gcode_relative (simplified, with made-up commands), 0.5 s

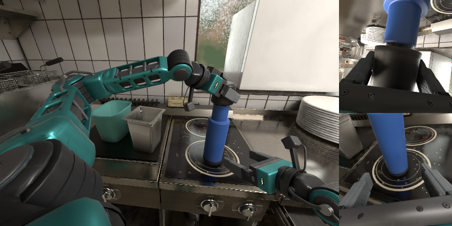R 476 185 113, 31 88 -36, 94 -33 0, 94. L 524 302 286, 85 -19 -49, 22 97 0, 76. Camera 97 72 429, 56 71 -43, 78 -62 0

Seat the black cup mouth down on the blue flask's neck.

T2 G91 G1 X0.7 Y-0.2 Z-39.5 A0.0 B0.0 C0.0 S59.7
